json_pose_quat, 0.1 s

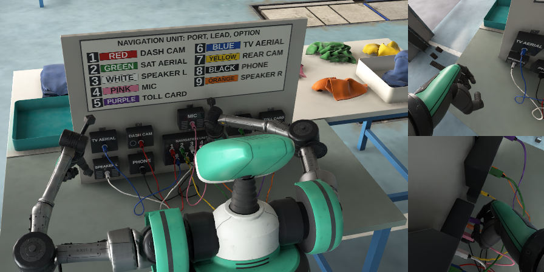R 658 -86 123, 35 39 -85, -1 -91 -42, 0, tips 16 39 103, 18 56 109, 6 45 63, -10 43 56, -22 42 51. L 458 388 250, 10 -40 -91, -62 -74 26, 12, tips 17 -28 106, 17 -66 108, 6 -43 75, -10 -40 66, -21 -39 59. Base. Camera -833 368 1272, 79 -23 -57, -25 -97 3
{"right": {"position": [0.658, -0.086, 0.123], "rotation": [0.211, -0.961, 0.041, -0.173], "gripper": 0.000, "thumb": [0.016, 0.039, 0.103], "index": [0.018, 0.056, 0.109], "middle": [0.006, 0.045, 0.063], "ring": [-0.010, 0.043, 0.056], "little": [-0.022, 0.042, 0.051]}, "left": {"position": [0.458, 0.388, 0.250], "rotation": [0.179, 0.925, -0.314, 0.115], "gripper": 0.012, "thumb": [0.017, -0.028, 0.106], "index": [0.017, -0.066, 0.108], "middle": [0.006, -0.043, 0.075], "ring": [-0.010, -0.040, 0.066], "little": [-0.021, -0.039, 0.059]}, "base": [0.000, 0.000, 0.000]}

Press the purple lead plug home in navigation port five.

{"right": {"position": [0.655, -0.086, 0.124], "rotation": [0.211, -0.961, 0.039, -0.173], "thumb": [0.020, 0.052, 0.096], "index": [0.023, 0.039, 0.096], "middle": [0.006, 0.045, 0.064], "ring": [-0.010, 0.043, 0.057]}, "left": {"position": [0.459, 0.388, 0.249], "gripper": 0.013, "thumb": [0.017, -0.027, 0.107], "index": [0.017, -0.067, 0.108]}}
